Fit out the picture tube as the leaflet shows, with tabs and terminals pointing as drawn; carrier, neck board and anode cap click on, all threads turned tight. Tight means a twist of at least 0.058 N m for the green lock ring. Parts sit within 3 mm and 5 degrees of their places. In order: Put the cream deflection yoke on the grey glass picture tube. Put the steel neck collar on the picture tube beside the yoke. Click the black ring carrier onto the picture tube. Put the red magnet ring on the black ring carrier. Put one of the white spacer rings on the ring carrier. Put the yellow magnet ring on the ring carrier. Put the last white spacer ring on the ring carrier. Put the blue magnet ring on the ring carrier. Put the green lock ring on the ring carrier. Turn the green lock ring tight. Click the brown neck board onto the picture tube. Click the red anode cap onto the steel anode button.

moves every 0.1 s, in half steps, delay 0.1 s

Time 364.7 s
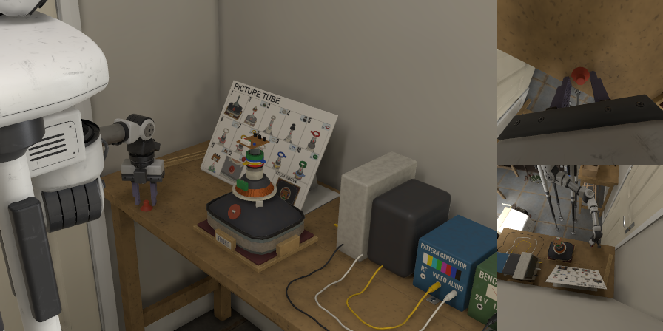C527 R427716625500600500600500494036e387639545

hold
R500500500500500500464
hold
hold
hold
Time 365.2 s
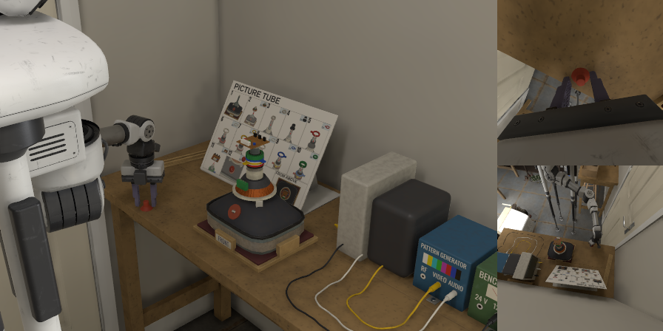C527 R427716625500600500600500494029e387639545

hold
hold
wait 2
R500480500
R500460500502502499500
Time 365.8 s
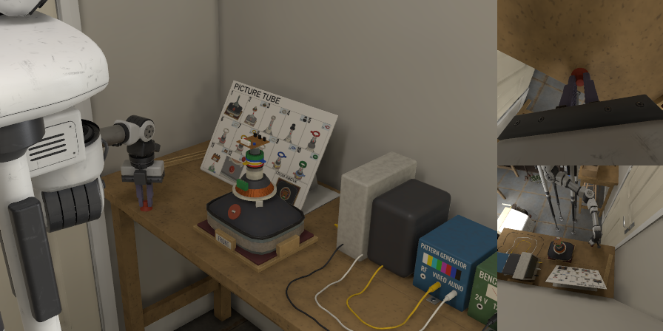C527 R427716625500600500600500494014e387638545

R505448496508508500500
R512452490516514497500e459486482
R526454475522520497500e444490469
R536452461525522494500
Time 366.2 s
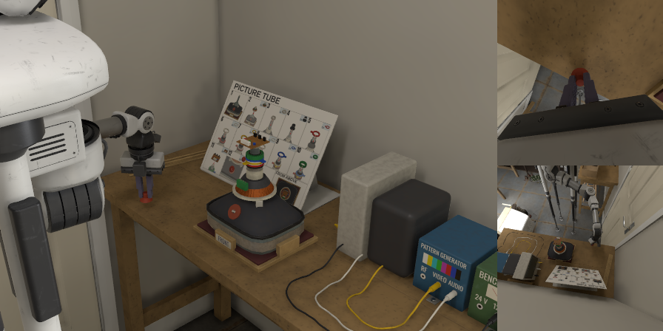C527 R429705622501599510599500485014e379635542

R551454442527524494500
R559458433527526494500
R567464425527526492500
R568468424526524490500
